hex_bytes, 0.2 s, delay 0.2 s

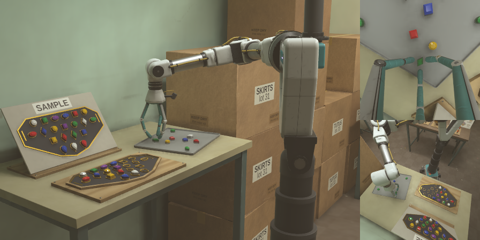R -104 535 1957, 0 100 0, -32 0 -95, 33, tips 0 -23 199, 20 11 199, -20 12 200. Base. Camera 569, 0 23 97, 100 0 0

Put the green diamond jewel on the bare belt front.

8027FE81D800800800CF9800800800800800800800800800800800800
